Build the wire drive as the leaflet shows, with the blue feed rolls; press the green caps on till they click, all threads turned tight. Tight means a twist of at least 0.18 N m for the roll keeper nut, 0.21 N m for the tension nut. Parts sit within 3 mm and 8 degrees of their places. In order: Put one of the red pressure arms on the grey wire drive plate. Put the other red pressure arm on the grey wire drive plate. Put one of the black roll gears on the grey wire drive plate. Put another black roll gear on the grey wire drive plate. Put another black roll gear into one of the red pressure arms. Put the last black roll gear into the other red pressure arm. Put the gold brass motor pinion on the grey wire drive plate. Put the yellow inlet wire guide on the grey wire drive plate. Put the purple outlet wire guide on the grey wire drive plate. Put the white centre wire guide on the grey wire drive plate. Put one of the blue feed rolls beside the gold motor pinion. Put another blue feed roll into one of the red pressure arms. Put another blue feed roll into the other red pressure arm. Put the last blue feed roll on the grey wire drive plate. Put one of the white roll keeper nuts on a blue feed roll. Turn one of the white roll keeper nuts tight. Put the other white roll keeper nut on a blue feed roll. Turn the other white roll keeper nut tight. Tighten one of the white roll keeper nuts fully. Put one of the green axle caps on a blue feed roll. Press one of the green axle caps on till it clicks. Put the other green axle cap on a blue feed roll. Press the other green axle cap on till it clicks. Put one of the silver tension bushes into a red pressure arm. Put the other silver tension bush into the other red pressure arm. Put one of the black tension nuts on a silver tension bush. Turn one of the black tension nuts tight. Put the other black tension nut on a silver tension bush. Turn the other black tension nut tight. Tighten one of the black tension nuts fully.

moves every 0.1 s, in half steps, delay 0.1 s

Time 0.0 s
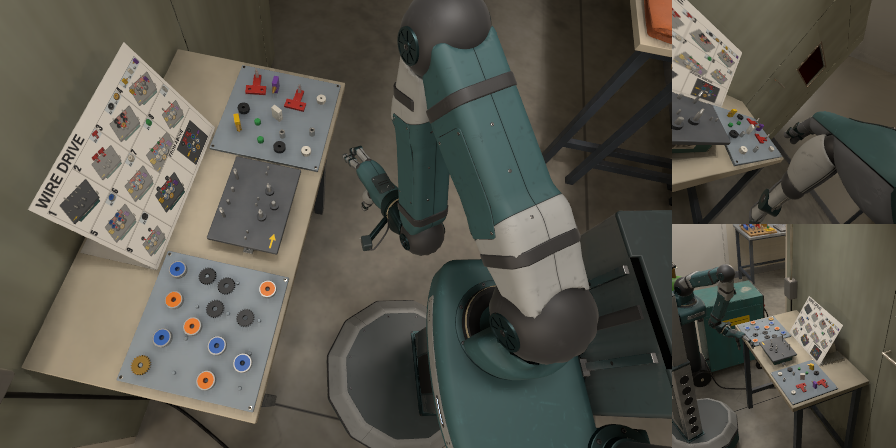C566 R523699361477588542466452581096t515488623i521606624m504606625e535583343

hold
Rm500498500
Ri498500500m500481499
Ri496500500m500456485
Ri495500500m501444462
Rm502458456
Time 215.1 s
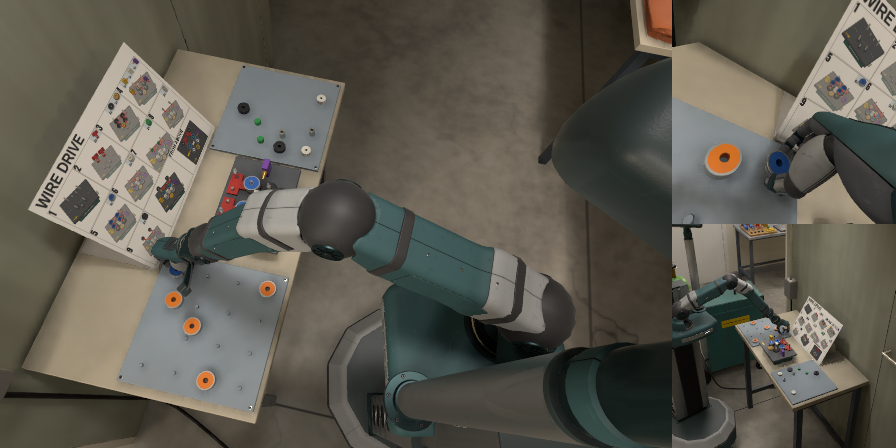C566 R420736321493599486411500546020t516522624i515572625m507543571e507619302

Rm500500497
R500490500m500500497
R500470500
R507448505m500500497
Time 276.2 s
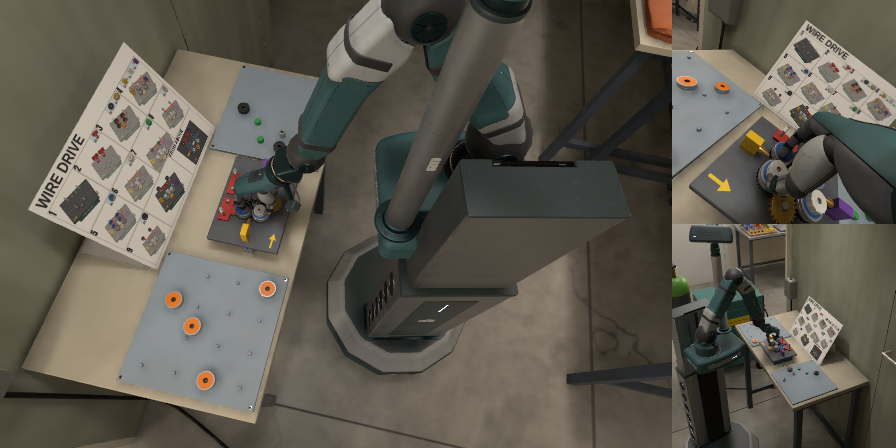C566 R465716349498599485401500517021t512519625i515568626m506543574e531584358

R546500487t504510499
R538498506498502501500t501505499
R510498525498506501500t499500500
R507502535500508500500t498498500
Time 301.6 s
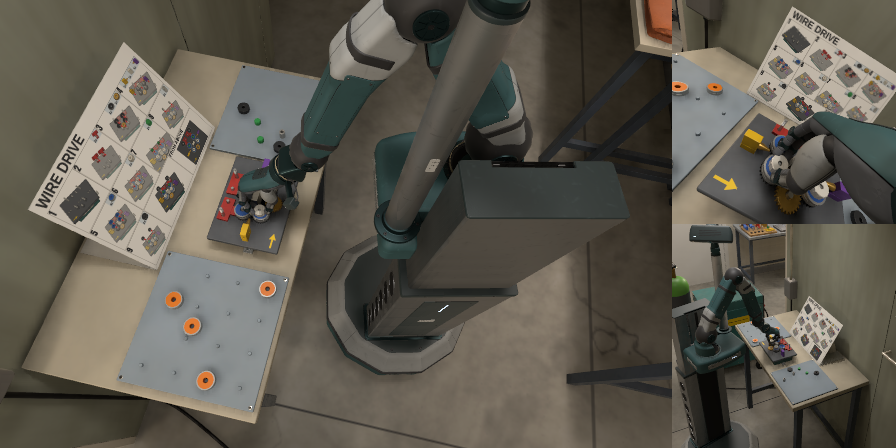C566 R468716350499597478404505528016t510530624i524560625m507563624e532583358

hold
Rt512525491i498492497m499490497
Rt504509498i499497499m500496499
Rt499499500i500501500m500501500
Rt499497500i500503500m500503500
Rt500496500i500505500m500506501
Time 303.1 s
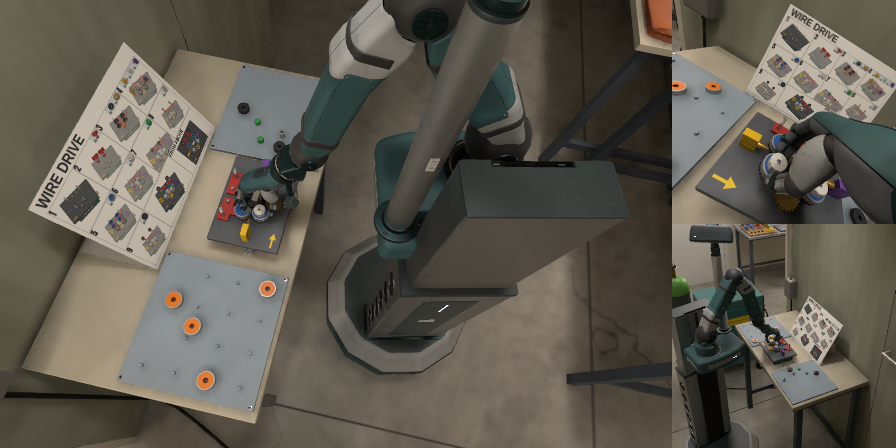C566 R468716351499597477405506529034t515522624i524571625m506572624e532583358

R499502496507488499500
R499502496516476500500m501505502
R498502494518472501500
R498502491518472501500m501505502
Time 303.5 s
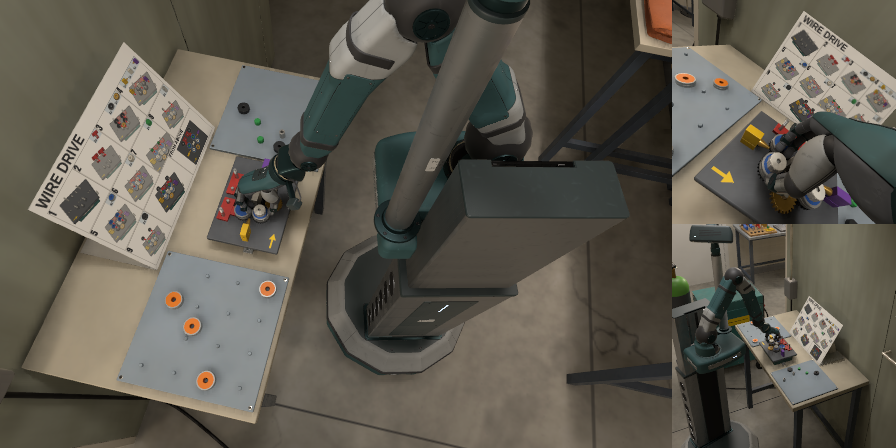C566 R468716351501599485402504519034t515522624i524571625m506572625e532583358

R498502491518472501500
R499502493518472501500m500505502
R499502493517472499500m500506502
R498502491517472499500
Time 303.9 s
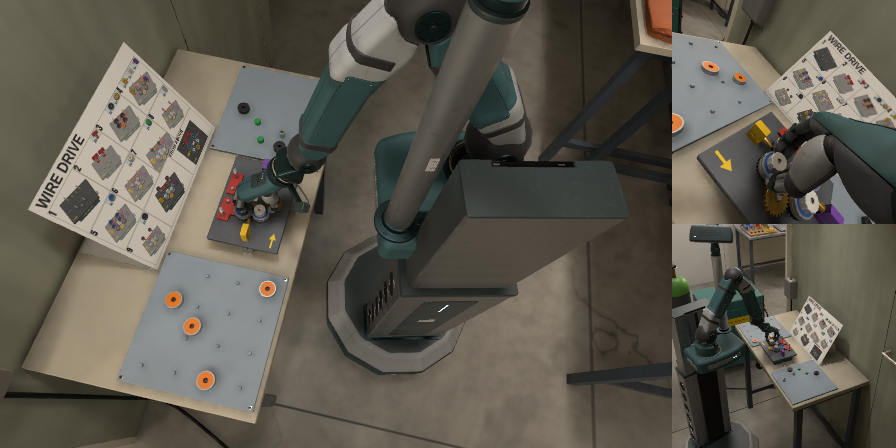C566 R468716351502600498400502499034t515522624i524571625m506572625e532583357

R498502491518472501500m501506502
R499504493518472501500
R499504493518472501500
R502504493518472501500
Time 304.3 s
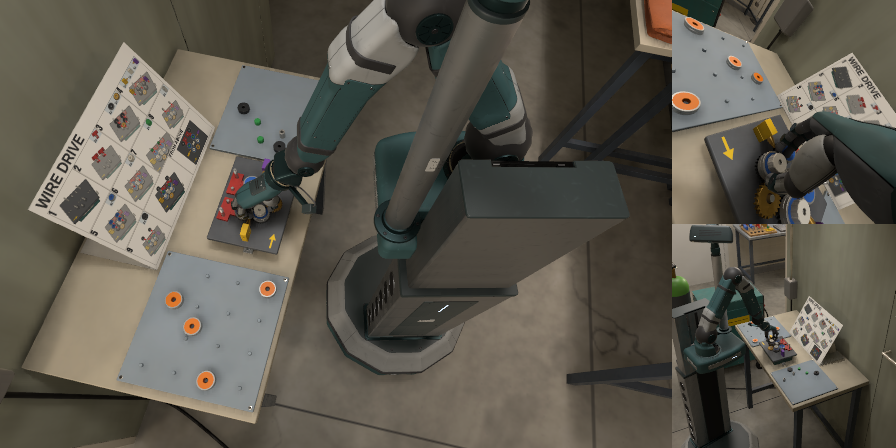C566 R468716351500599512402503478035t515522624i524571625m507573626e532583356

R502504493518470501500
R502504493518472501500
Rm500503501
R500502497504494499500
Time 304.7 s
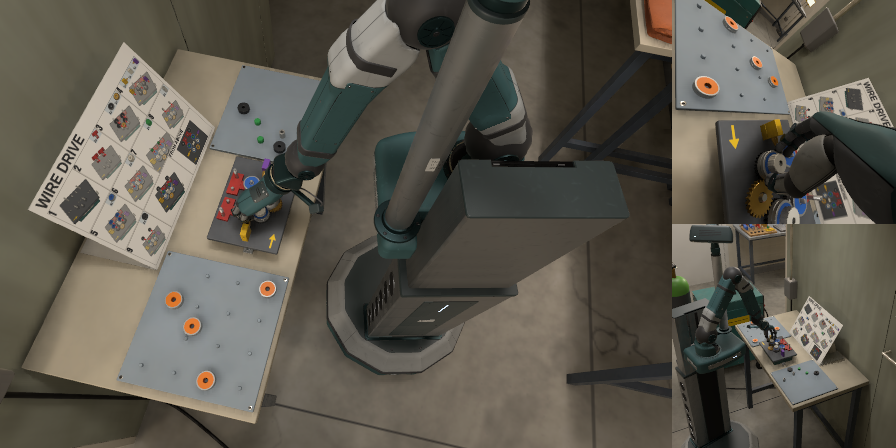C566 R468716350495597524408505460035t515522624i524571625m507574626e532583355

hold
Rt501504501i500497501m500495500
Rt501504500m500494499
Rt500504500i500496500m500493499
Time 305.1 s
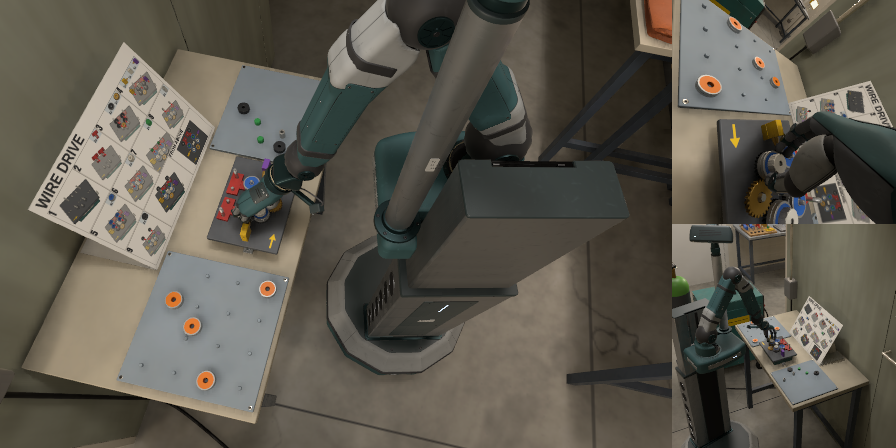C566 R468716350495597525409506459032t515524624i524570625m506572626e532583355

R502502499500500500500t500505500i500497500m500494500
Ri500499500m500495500
Rt500499500i500499500m500499500
Rt501507498i499495499m500496498
Rt502519494i499489497m500490495
Rt503530489i498484495m499485493
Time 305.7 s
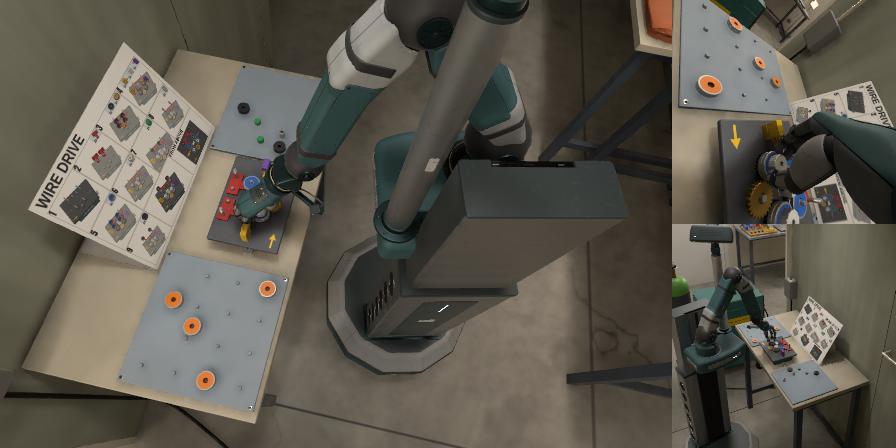C566 R468717350495597525409506459024t515528624i524567626m506567626e532583355

Rt503531487i498484494m499483492
Rt504532487i498486496m499481492
Ri498484495m500489496
R498500501498504497500
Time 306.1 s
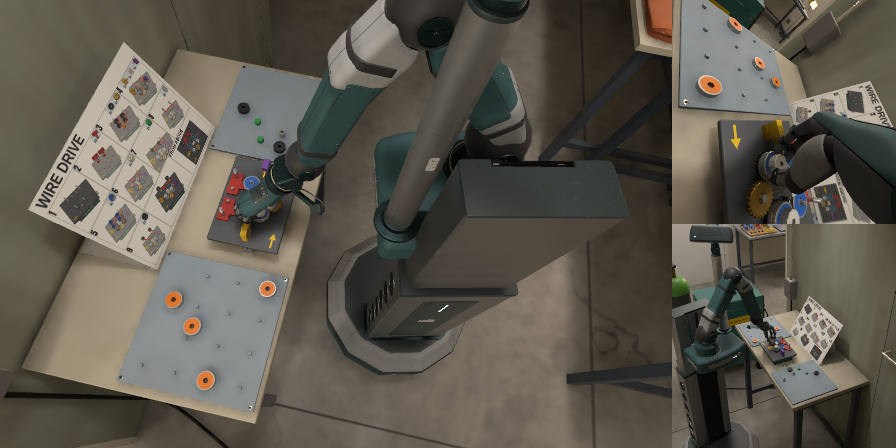C566 R468717350495597524409505460019t515530624i524565625m505562624e532583355

R500500503491514495500
R498500504485522494500t504532486
R498500504485526494500
R498500504485526494500
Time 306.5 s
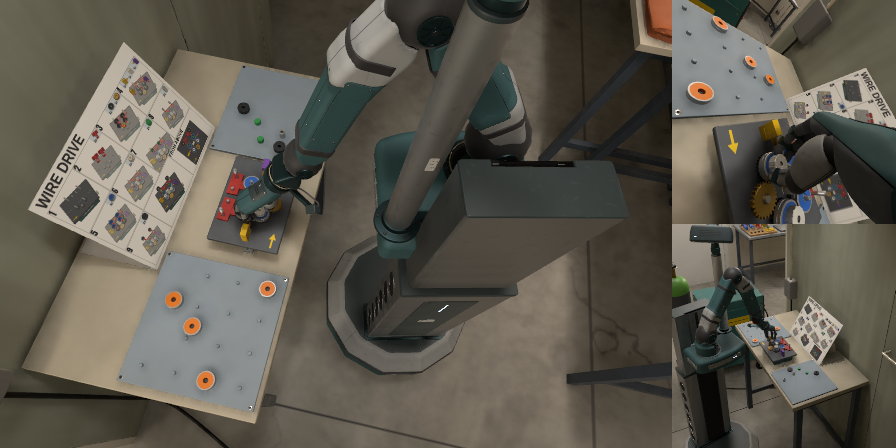C566 R468717350500599517405505470018t513530624i524564625m506563624e532583355

R498500504483526495500
R498500507485528497500
R498500507485528497500t508531487m500487495
R498500507483528498500
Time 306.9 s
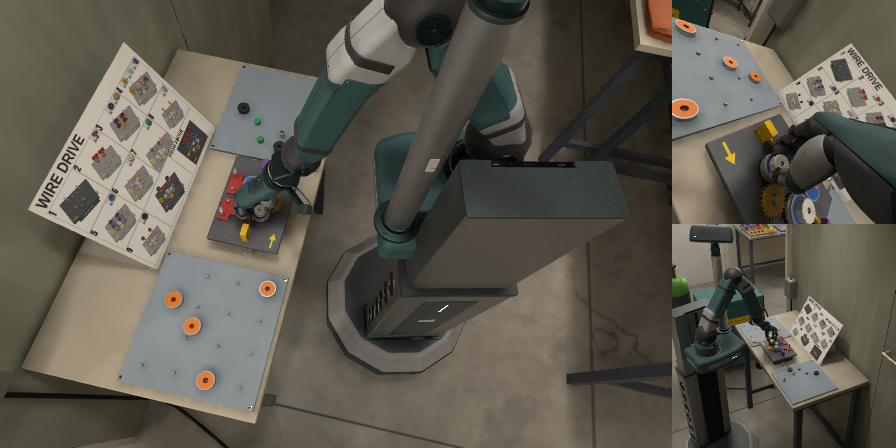C566 R468717350505600506401505487018t513531624i525563625m506564624e532583356

R499502508483528498500
R501502507484526500500
R501504507484526500500i498491497m498485494
R501504507483528501500
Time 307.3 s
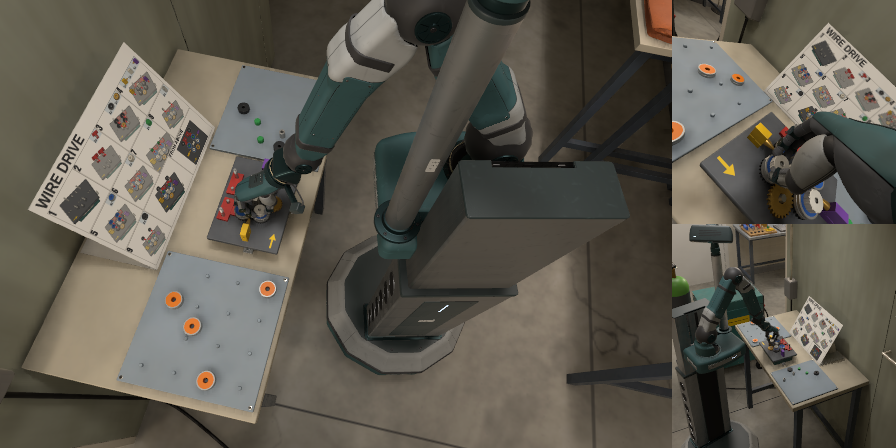C566 R468716350505600493400505506016t513531624i524559624m507564624e532583357

R502504509483528501500t509531487
R502504509483526501500
R503504508484526502500
R502504506487520503500t511531486m499486495
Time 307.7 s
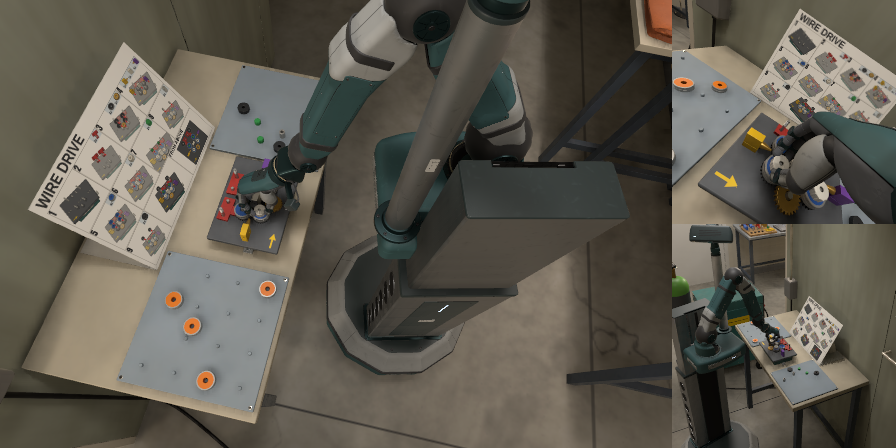C566 R468716350499598479404505526016t511531624i524559624m506564624e532583358

hold
hold
R501506504t513531486
hold
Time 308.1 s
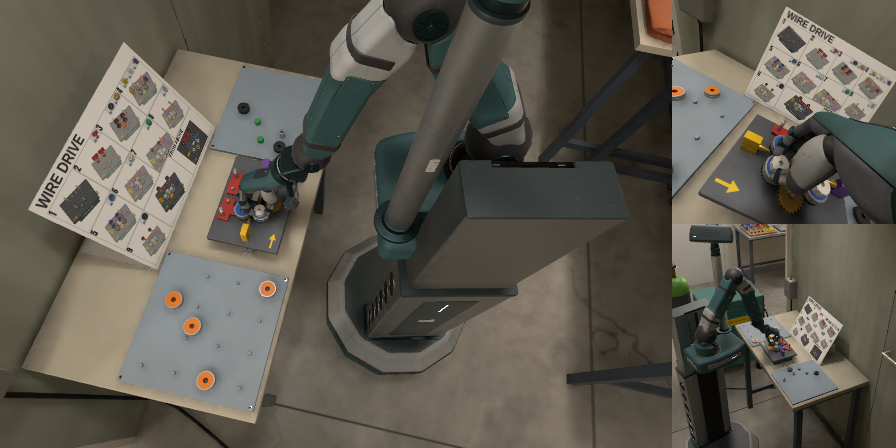C566 R468716350496597475405505532016t511531623i524560624m506564624e532583358

hold
hold
Rt512532486i497490496
hold
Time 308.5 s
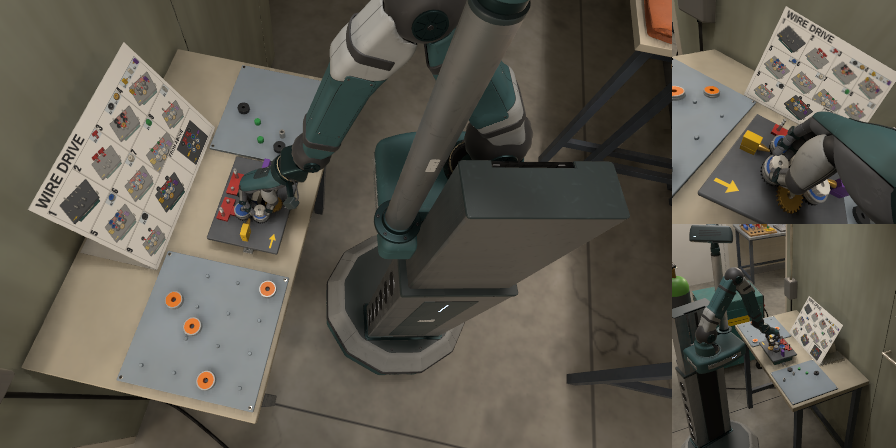C566 R468716350496597475405505532016t513531624i524560624m506564623e532583358

hold
Rt506517495i499494498m500493498
Rt499500500i501500500m501500500
Rt499498500i501502500m500502500
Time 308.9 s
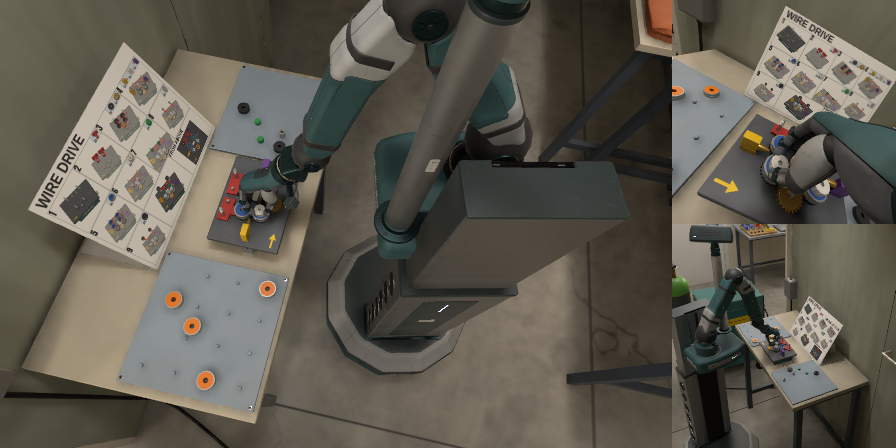C566 R468716351496597475405505532017t514530624i524561625m506564623e532583358

Rt499496500i500504500m500505501
Rt500493499i500508500m499509501
Rt501493500i499508501m500512503
Rt502497500m500513503
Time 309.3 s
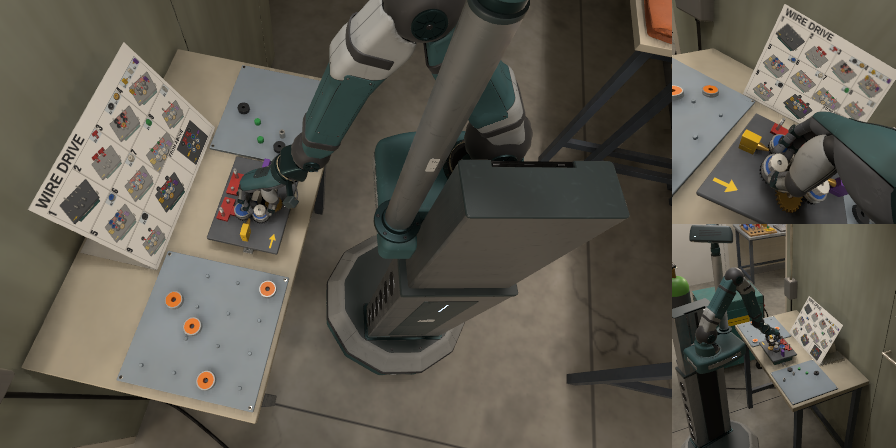C566 R468716351497597475406505532024t513526624i524565625m506565622e532583358

Rm500510503
Rm500505502
R499502498m500505502
hold
hold
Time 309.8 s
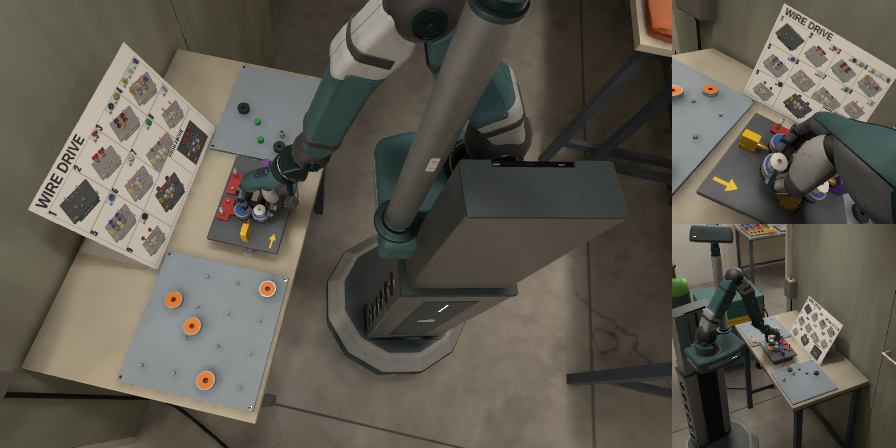C566 R468716351497597475406505533034t515522624i523570626m506573624e532583359

R498502497507488499500
R496502495516476500500m501506503
R498502494520472499500
R497502492520470499500
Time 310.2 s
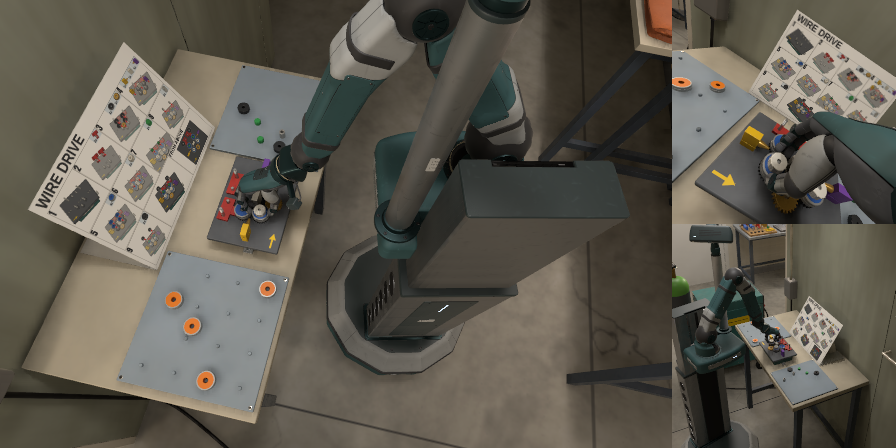C566 R468716351499598480403504525034t515522624i523571626m506572625e532583358

R498502491520470499500m501507502
R498504491520470499500
R498504491518470501500m501508502
R498502491518470501500
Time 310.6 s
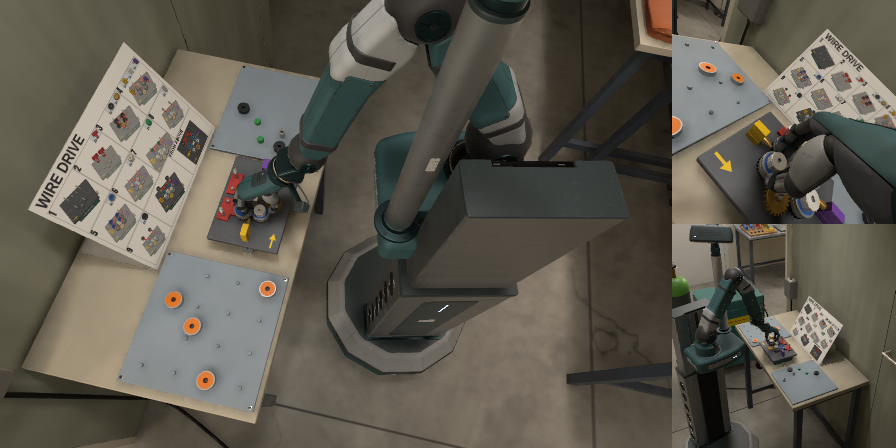C566 R468716351501600497400501501034t515522624i523571626m506572625e532583357

R497502490518470501500
R498504491518470501500
R499504493520470499500m500507501
R499504493520470499500m500506501
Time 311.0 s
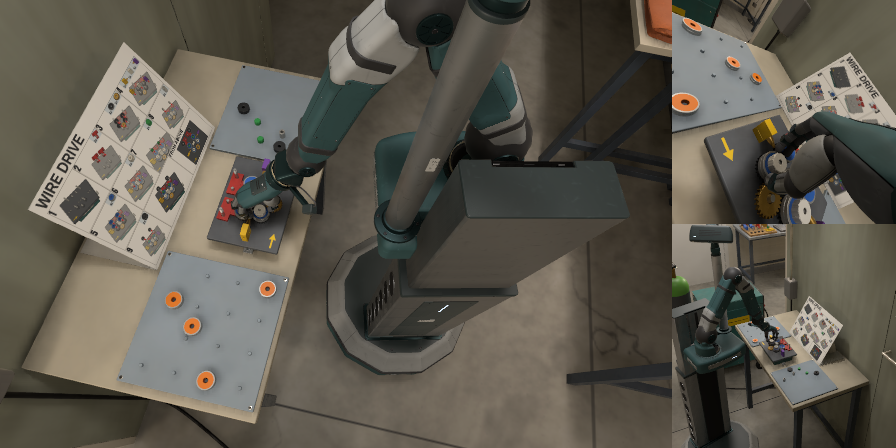C566 R468716351499599512402502479035t515522624i523571626m507575626e532583356

R499504493518470501500
R501504494517474499500m500504501
R502504496512482498500m500503501
hold
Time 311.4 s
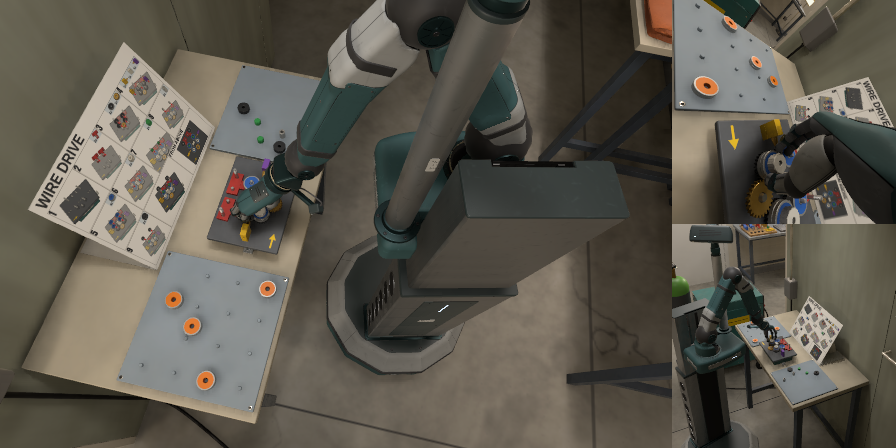C566 R468716350495597524408505461036t515522624i523571626m506577626e532583355

Rm501502501
Rt500504500i500494499m501496500
Ri500494500m501495500
Rm500494500
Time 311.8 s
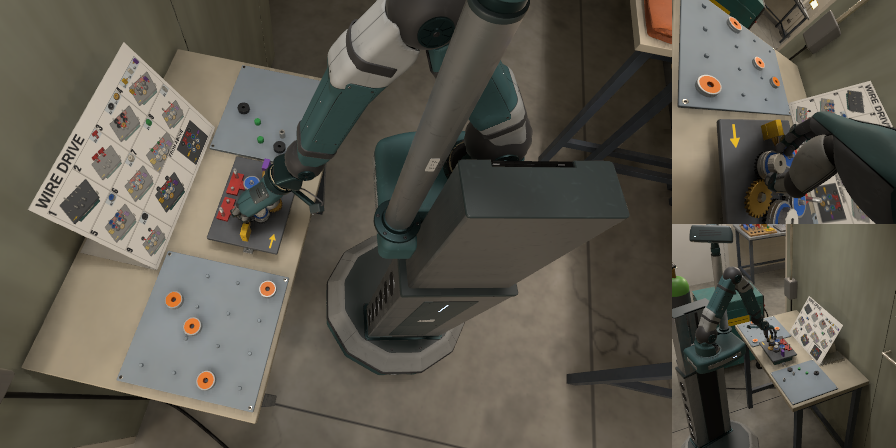C566 R468716350495597525409506459032t515524624i523568625m506575626e532583355

R502502499t500503500i500501500m500494499
Rm500494500
R500502500500500500500t500503501m500495500
Rt500498500m500495500
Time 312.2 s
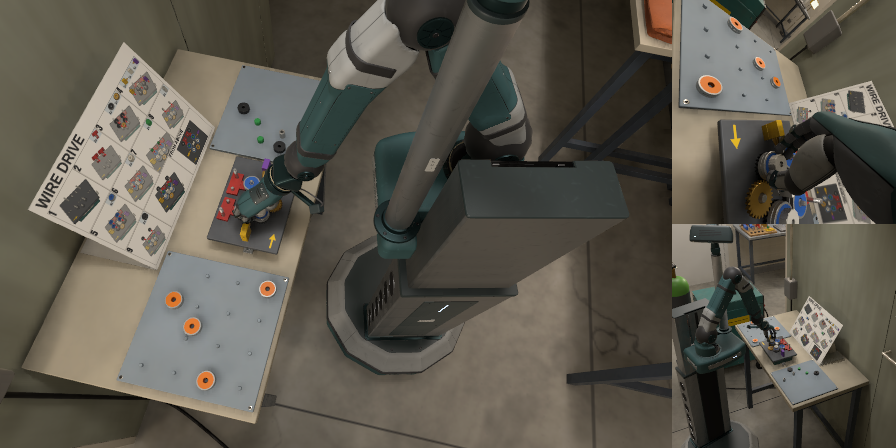C566 R468717350495597525409506459026t515527624i523568625m507568625e532583355

R500500500t500502499i500498499m500499499
Rt501513496i499493498m500494497
Rt503524492i499488497m499489495
Rt503531488i498485496m499484493
Rt503530488m499483493
Rt503531488i498485496m500489496
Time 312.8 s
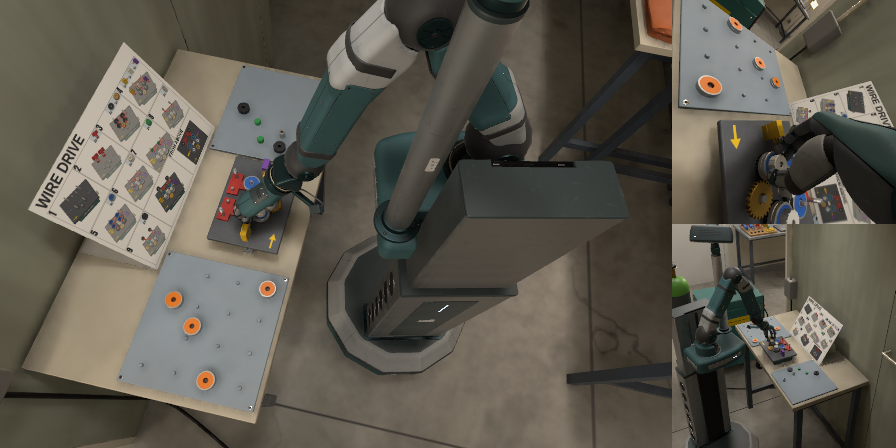C566 R468717350495597525409506459019t515529623i523565625m506563624e532583355

Ri498485495
R500502503499502498500t503531487
R500502503495510497500m499489495
R498500504488518494500
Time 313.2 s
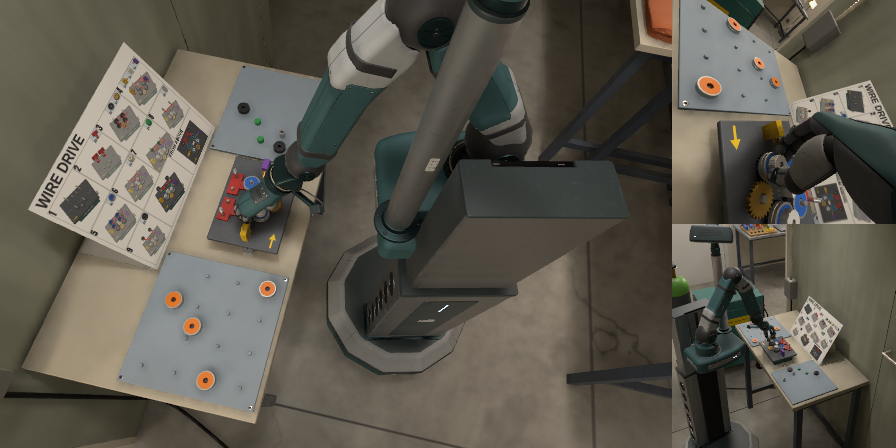C566 R468717350496597523408505461019t515530624i523564625m507563624e532583355

R497500505485524494500
R497500505485526494500
R498500507485526494500
R498500507485526497500
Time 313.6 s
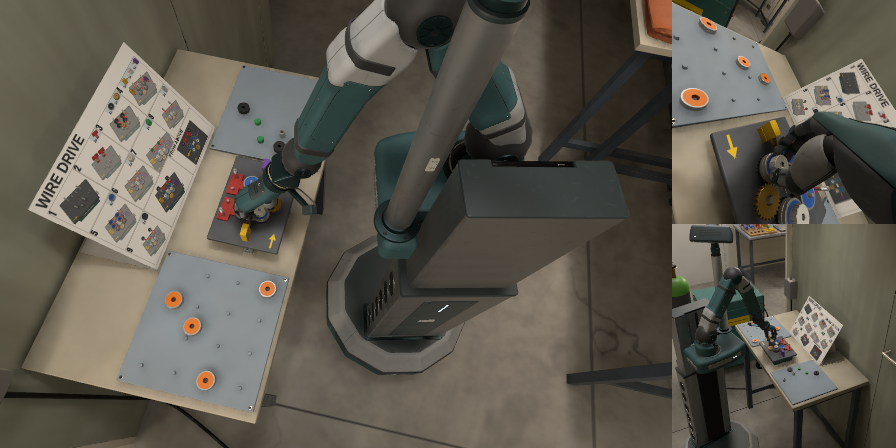C566 R468717350502599514403505475019t512530624i523564625m506563624e532583356

R498500507485528497500t508531487m500488495
R497500510485528497500
R497500510483528498500t511530487
R499500508484528500500
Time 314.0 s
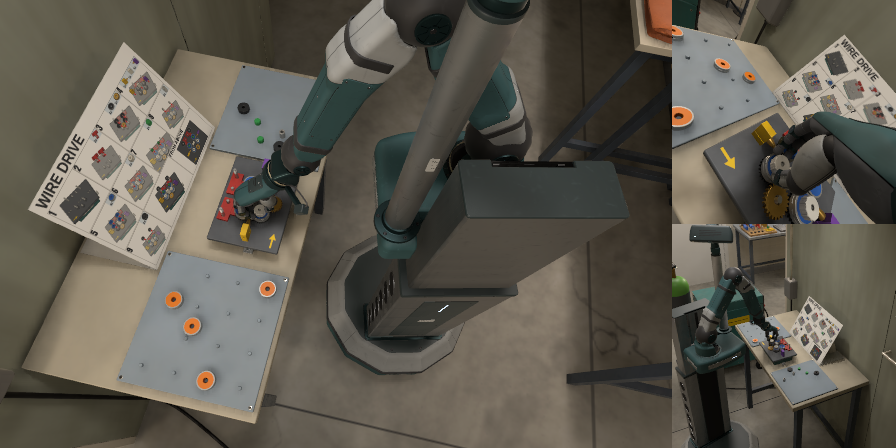C566 R468717350506600500400506496018t509530623i524563625m507564624e532583356

R500500510484528500500
R501502507484528500500t513531487m498487495
R501502507483526501500i499491497m498486495
R501502507484526502500
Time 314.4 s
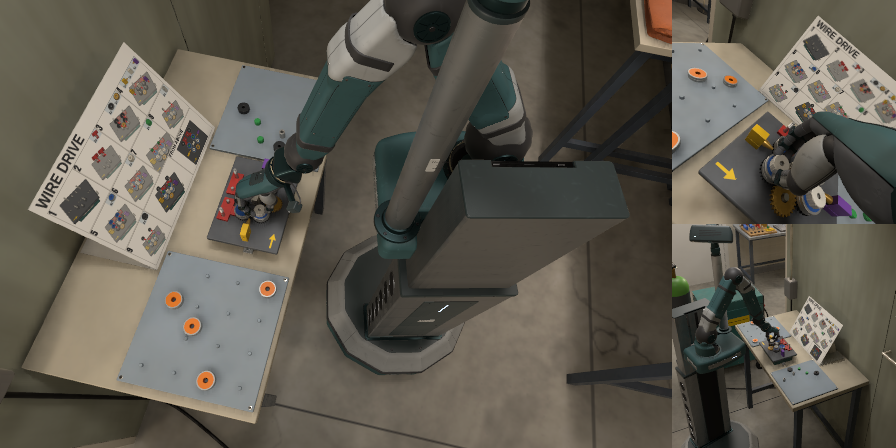C566 R468716350503599486401505516016t509531623i523560624m506564623e532583357

R502504509484526502500t515531487
R502504506484524502500
R502504506490516500500
hold
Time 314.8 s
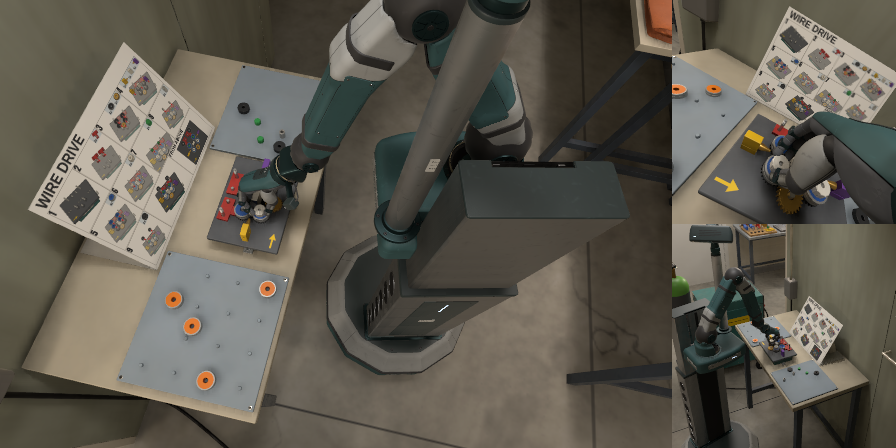C566 R468716350497597475405505531016t515531624i524560624m506564623e532583358

hold
hold
hold
hold
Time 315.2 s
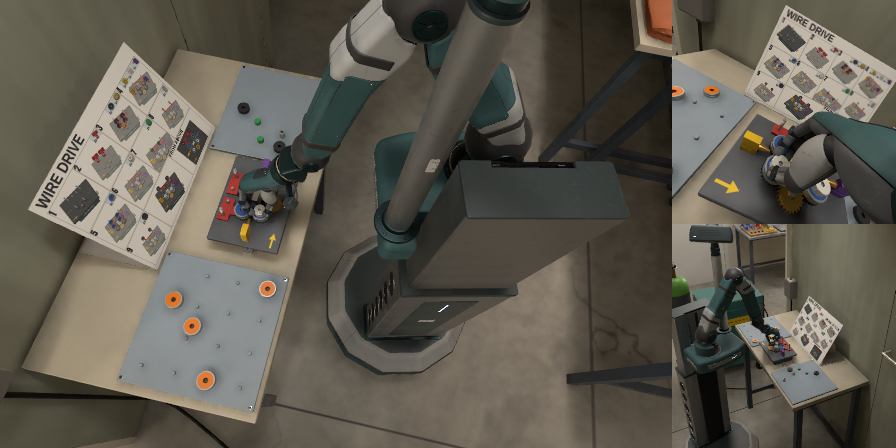C566 R468716350497597475405505532016t517531624i524560624m506564623e532583358

hold
Rt505530487i498491496m500487496
hold
Rt503523491i498493497m500490497
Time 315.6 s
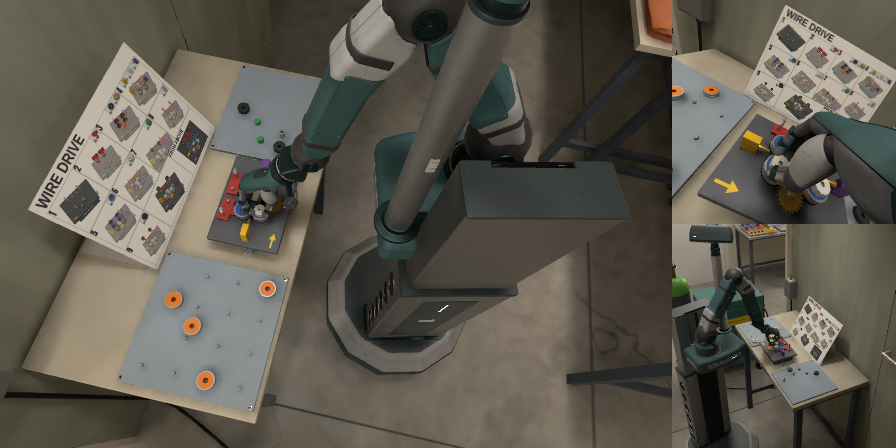C566 R468716350497597475405505532016t518531624i524560624m506563623e532583358

Rt501508498i499497499m499497499
Rt500499500i500501500m499501500
Rt500497500i500503500m499503500
Rt500496500i500505500m500506501
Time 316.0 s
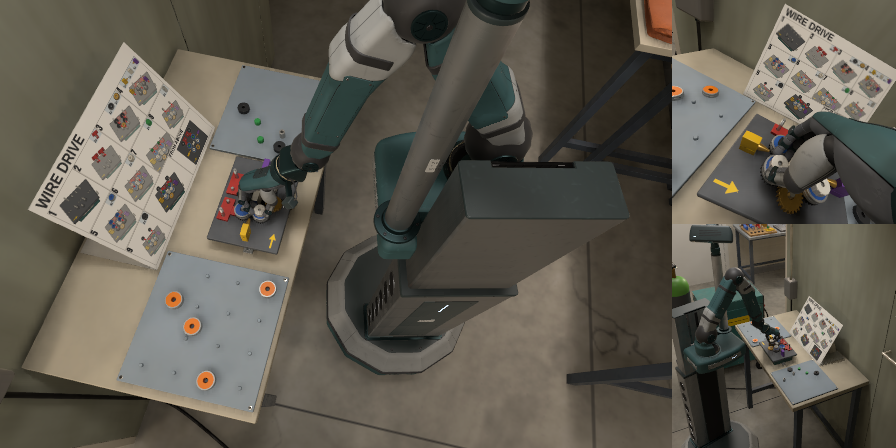C566 R468716351497597475406505532018t518529624i524561624m506563623e532583358

Rt498493500i500508501m500510502
Rt497494500i500507501m501512503
Rt497497500m501513504
Rm501505502
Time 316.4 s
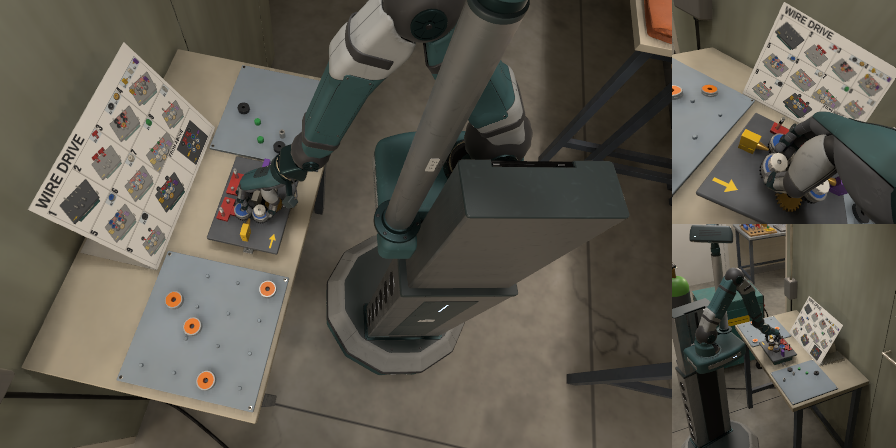C566 R468717351497597475406506533033t517522624i524569625m506571624e531583359

Rt499501500
Rm500504502
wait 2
R499502496508488501500m500505502
R498502494516474500500
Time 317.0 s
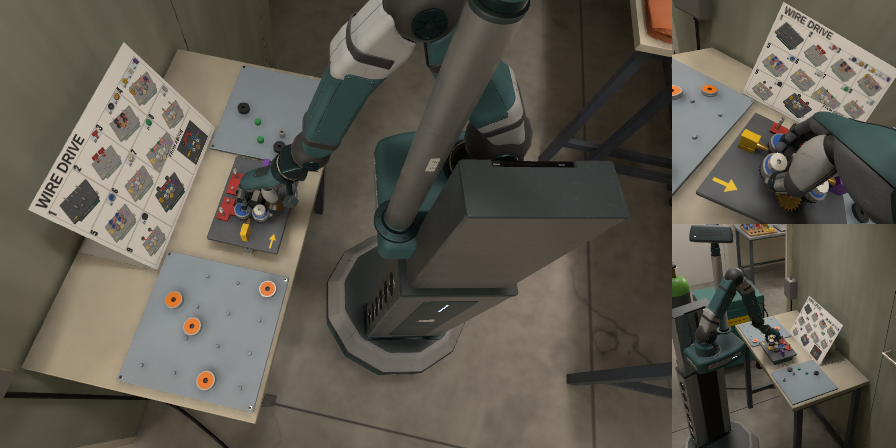C566 R468716351497597475406506533033t515523624i524571625m506572625e532583359

R497502492520470499500m501506502
R498502491520470499500
R498502491520470499500m501507502
R498502491520470499500m501507502
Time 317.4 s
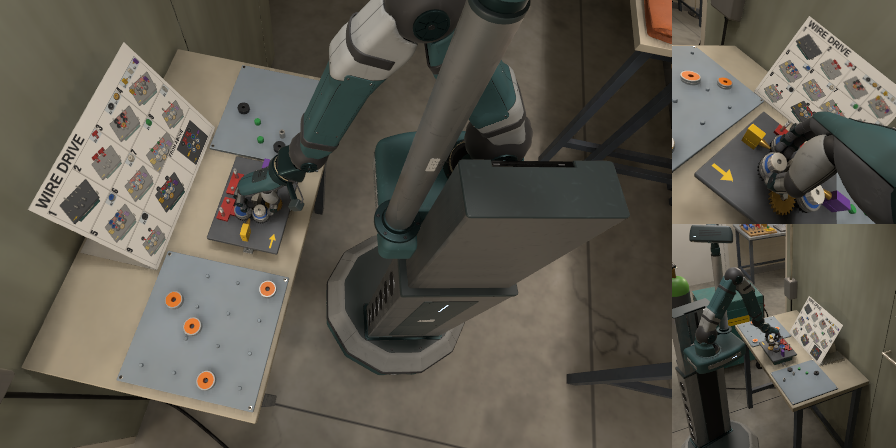C566 R468716351501599488401502514033t515523624i524571625m506572625e532583358

R498502491518470501500m501507503
R498502491518470501500
R499502493518470501500
R499504493520470499500
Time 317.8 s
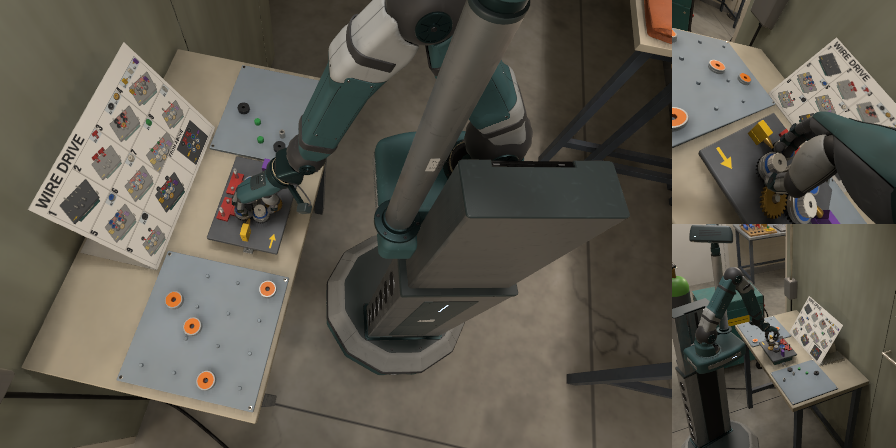C566 R468716351501600502400501493034t515523624i524571625m507573626e532583357

R499504493520470499500m500505501
R501504492518470501500
R501504492518470501500
R502504493518472501500
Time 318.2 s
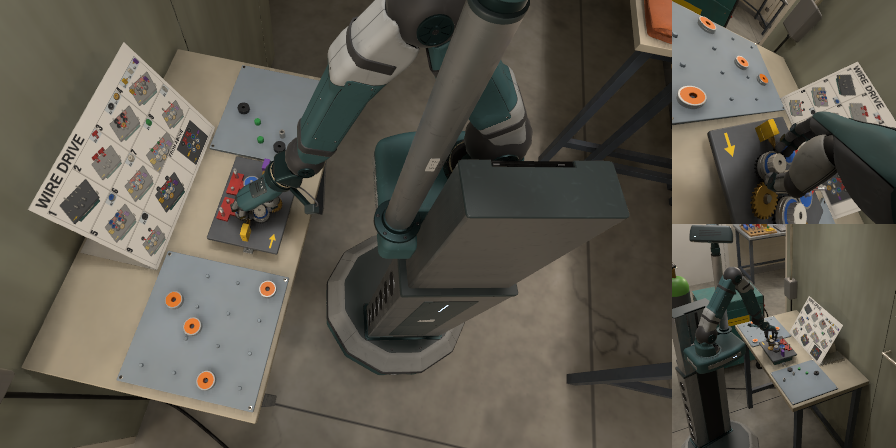C566 R468716350498599517404503471035t515523624i524571625m507575626e532583356

R502504496512482498500m500503500
Rm500502500
hold
Rm501501500
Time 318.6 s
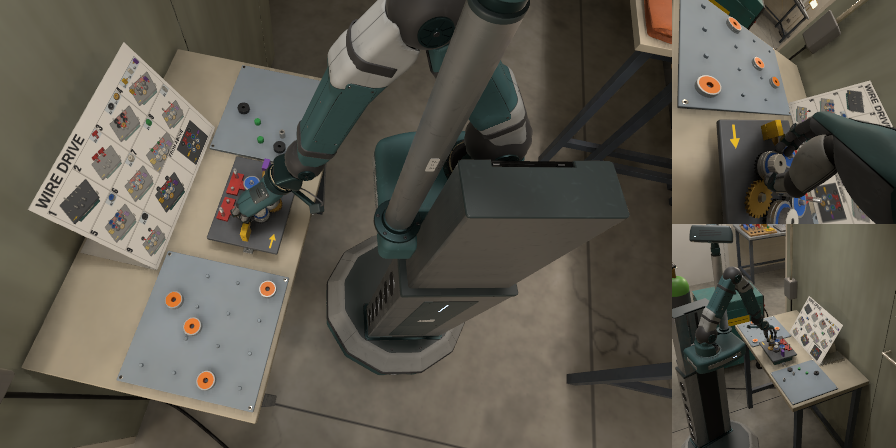C566 R468717350495597525409506460035t515523624i524571625m506576626e532583355

Rt500504500i500496500m500495500
hold
Ri500496500m500495500
Rt500503500i500501500m500495500
